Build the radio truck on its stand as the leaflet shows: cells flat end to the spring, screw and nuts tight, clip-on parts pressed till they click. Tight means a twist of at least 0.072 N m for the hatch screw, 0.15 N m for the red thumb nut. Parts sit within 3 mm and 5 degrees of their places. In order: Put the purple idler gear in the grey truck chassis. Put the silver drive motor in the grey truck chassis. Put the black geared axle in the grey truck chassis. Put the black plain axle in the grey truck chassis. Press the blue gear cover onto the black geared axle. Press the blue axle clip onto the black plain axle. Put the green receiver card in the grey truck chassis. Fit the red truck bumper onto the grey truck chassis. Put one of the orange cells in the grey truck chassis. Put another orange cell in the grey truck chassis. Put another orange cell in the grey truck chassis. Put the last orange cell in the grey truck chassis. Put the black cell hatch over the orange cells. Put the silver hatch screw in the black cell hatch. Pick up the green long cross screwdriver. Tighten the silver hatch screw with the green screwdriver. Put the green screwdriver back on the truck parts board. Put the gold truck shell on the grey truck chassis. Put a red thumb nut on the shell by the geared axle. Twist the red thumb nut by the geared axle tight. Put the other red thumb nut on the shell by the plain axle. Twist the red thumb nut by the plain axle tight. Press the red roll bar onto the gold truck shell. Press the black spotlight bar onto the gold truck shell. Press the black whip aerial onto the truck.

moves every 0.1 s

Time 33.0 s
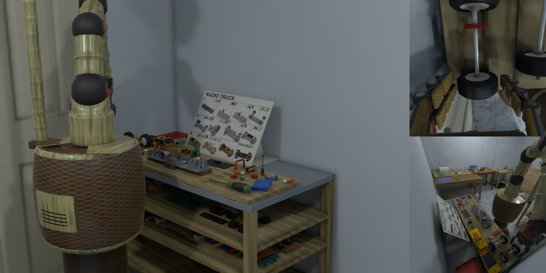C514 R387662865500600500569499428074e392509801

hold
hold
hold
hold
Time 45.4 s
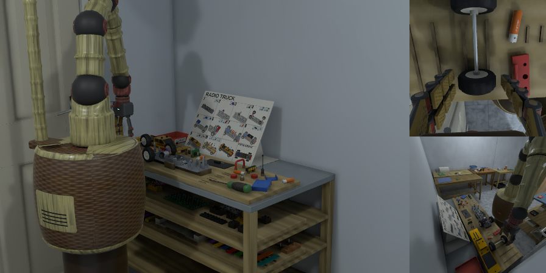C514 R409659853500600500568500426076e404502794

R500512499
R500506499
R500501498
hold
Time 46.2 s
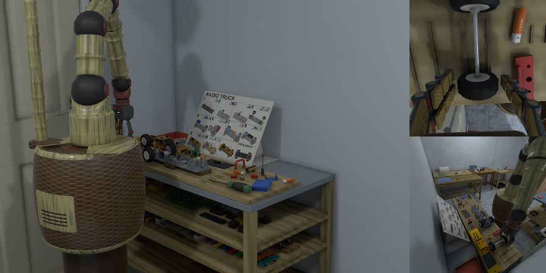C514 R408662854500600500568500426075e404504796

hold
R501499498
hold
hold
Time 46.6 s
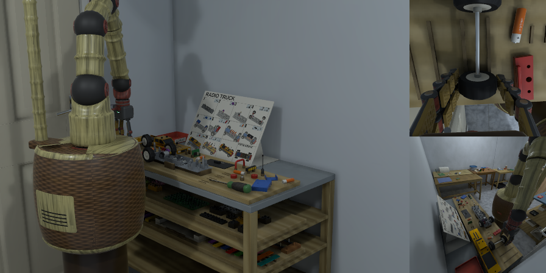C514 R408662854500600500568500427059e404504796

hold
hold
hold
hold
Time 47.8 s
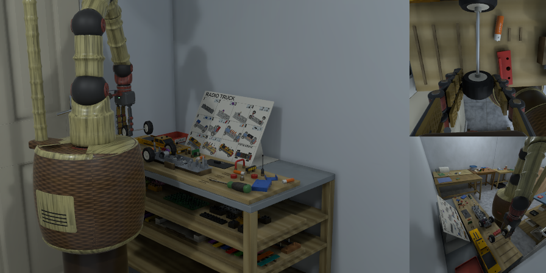C514 R413643848500600501568500427048e404494783

R531478462
R535489458500500499500
R536497456500500499500
R536499456
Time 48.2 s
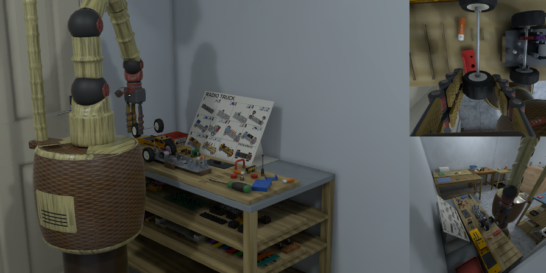C514 R427639831500600502568501427048e409487770

R536500456
R536500455500500498500
R536499456
R536499455
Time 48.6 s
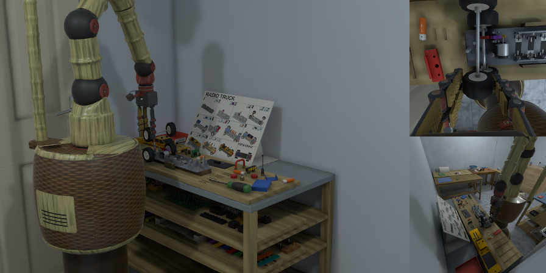C514 R441640814501600503568501427048e413485760

R536499456500500498500
R536500455
R536500455
R537500455
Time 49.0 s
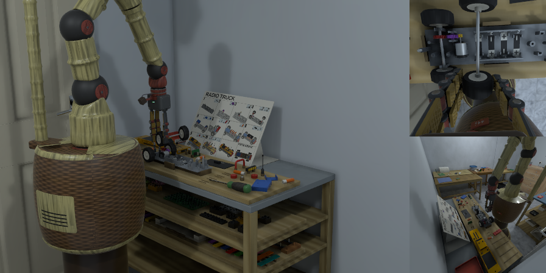C514 R456640796502600504568502427048e417483751

R537500456499499498500
R536500456e509502485
R536501456500500498500
R535504457500500498500
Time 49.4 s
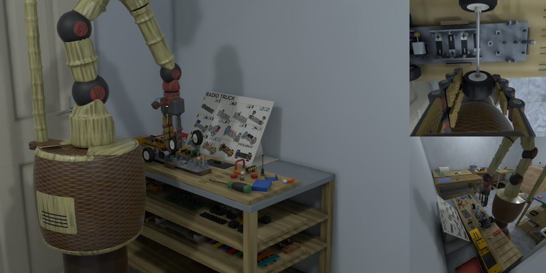C514 R471641778502600505569502427048e421484744

R533514461
R528524467499500498500
R518529478
R509525489
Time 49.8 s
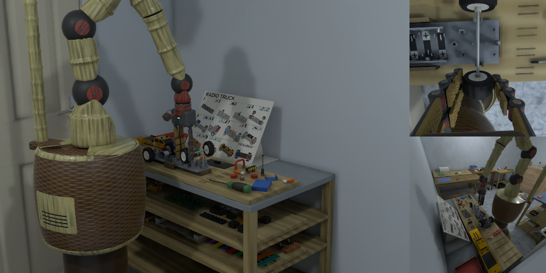C514 R481651766503600504569501427048e433488744

R501515496
R499505499
hold
hold
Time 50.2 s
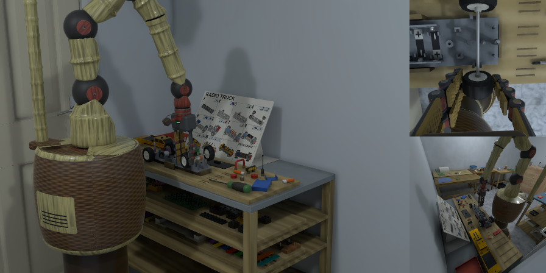C514 R481654766504600504569500427048e436491745

hold
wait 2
R499498500
hold
hold
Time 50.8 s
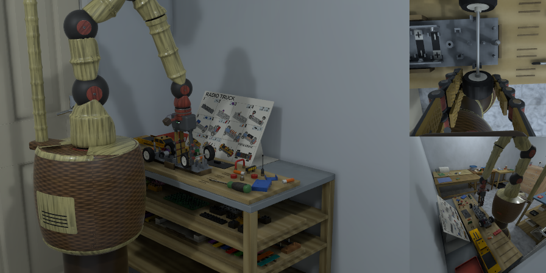C514 R481654766504600504569500427048e436491745

hold
R499505500501500499500
R500512500501499499500
R500513499
R500507499
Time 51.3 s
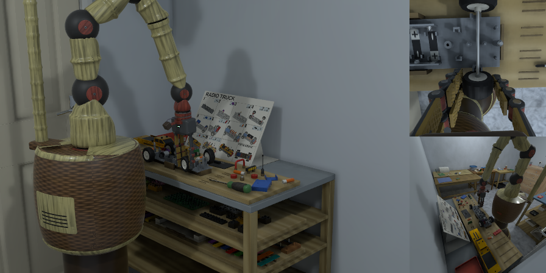C514 R481657766504600504569500428048e439493746

R500502500
R500500501
R501499501499500502500
R500499500497500503500
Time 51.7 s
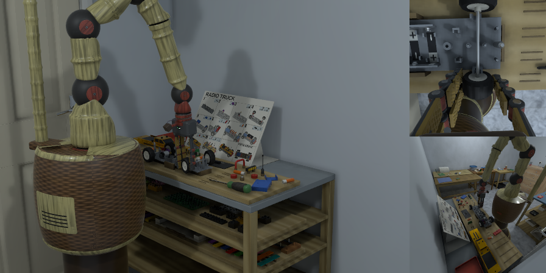C514 R482659766505600504569500428047e441494747

R499502499497501503500
R498505499498501502500
hold
hold
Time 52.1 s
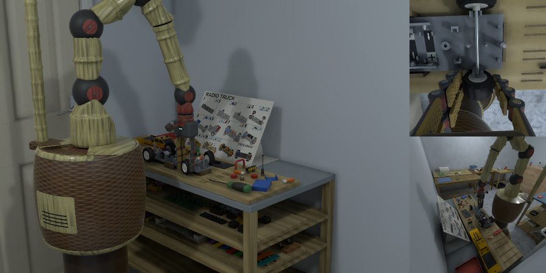C514 R481661767500600501569500428047e443495749

R500498499500500500500
hold
R500499499500500500525
hold
hold
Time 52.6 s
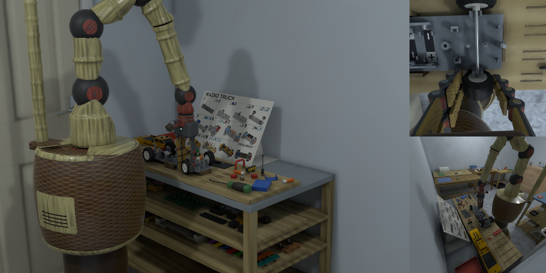C514 R482661766500600501569501428047e444496749

hold
hold
hold
hold
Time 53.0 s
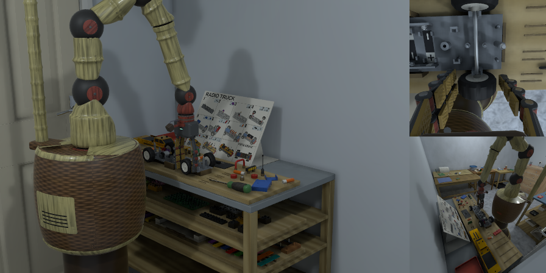C514 R482661766500600501569501428073e444496749

hold
hold
hold
hold
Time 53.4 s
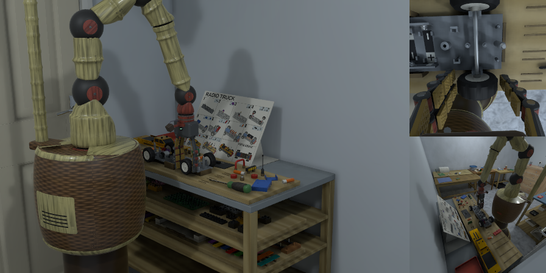C514 R482661766500600501569501428072e444496749

hold
R498498499
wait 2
R499498500
hold
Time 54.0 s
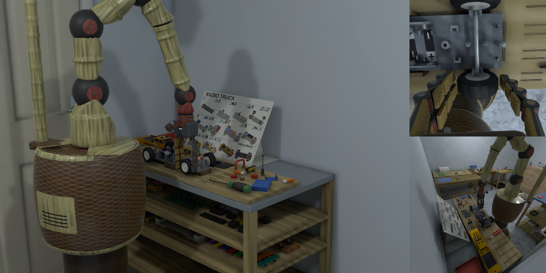C514 R481661766500600501569501428072e443495749

R499497500
R499490499
R499482499
R499476499
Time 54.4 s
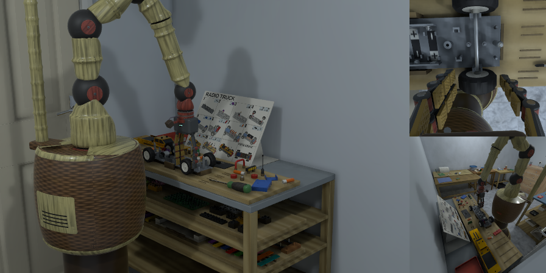C514 R482656766500600501569500428072e441493747

R499475499
R505473497499499500500
R514474493499497500500
R529483486500494501500
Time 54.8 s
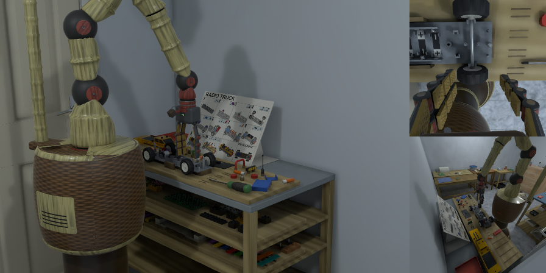C514 R485646764501600501571500430073e434488744

R543494479500491501500
R550502476500490500500
R551505475499490499500
R550506475499489499500
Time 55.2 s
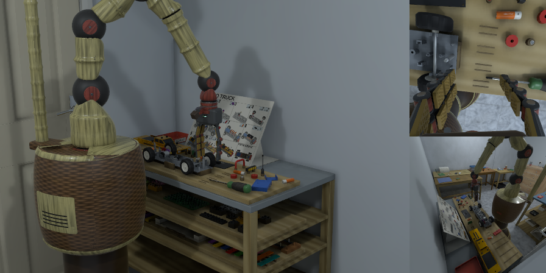C514 R506647755499600501581501441072e445491741

R549505475499489499500
R549505476499489499500
R549505476499490499500
R549506476499490499500
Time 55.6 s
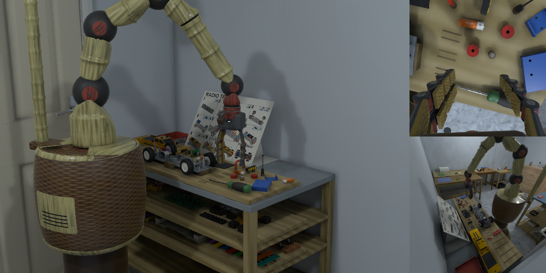C514 R527650745499600501589501454072e459498737

R550506476500489499500
R549507476500489499500
R546507477499490498500
R536508482499493498500
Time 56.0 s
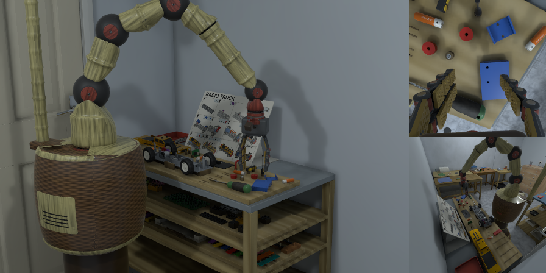C514 R547653735499600500595501468072e472507733

R525508488499495498500
R512505494500497499500
hold
hold
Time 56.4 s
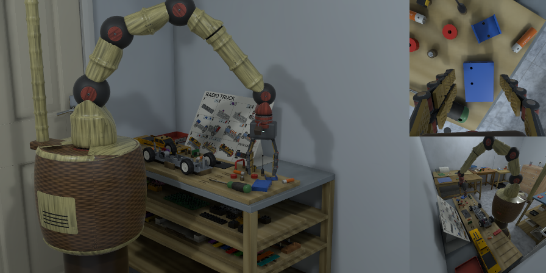C514 R552656733499600500596501471072e477512731

hold
R499505500
R500511500500501499500
R500516499
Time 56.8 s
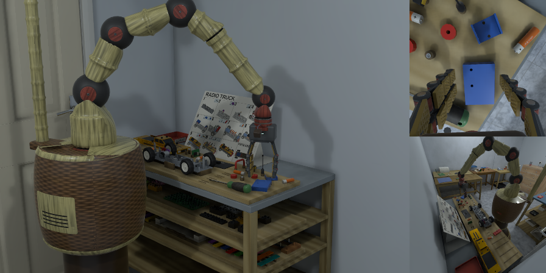C514 R552658733500600500596500470072e478513731

R501514499
R499512499499501500500
R498510500
R498505500
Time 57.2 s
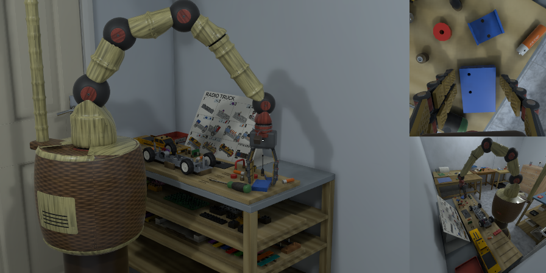C514 R552665733500600499595500469072e481517731

hold
hold
R499498500501500500460
R499498500501500500460
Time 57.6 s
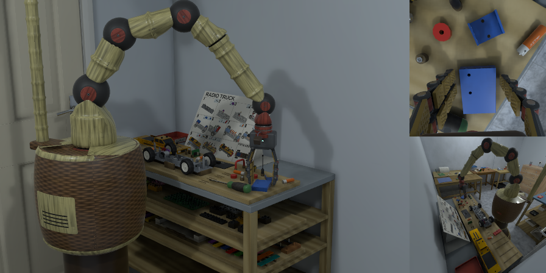C514 R552664733500600500595500469072e481517731

R499498500500500500460
hold
R499498500500500499460
R499498499500500499460
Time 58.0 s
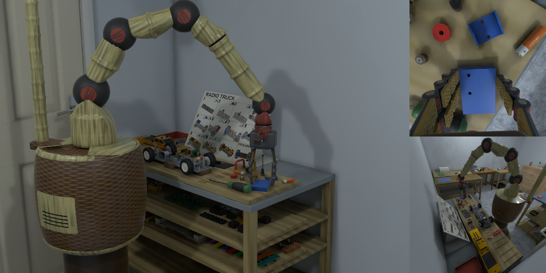C514 R552664733501600500595499469058e481517731

R498499499500500500460
R498499499500500500490
R499499500500500500490
R499499500500500500490
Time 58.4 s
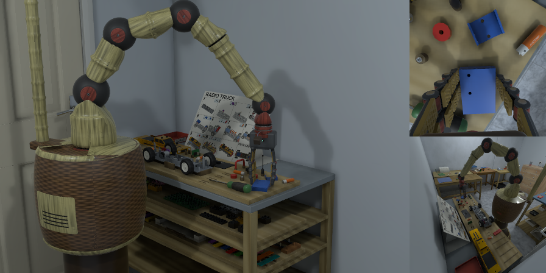C514 R552664733500600500595500469057e481517731

hold
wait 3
R498488500
R497477501500499500500
R491464507500497499500
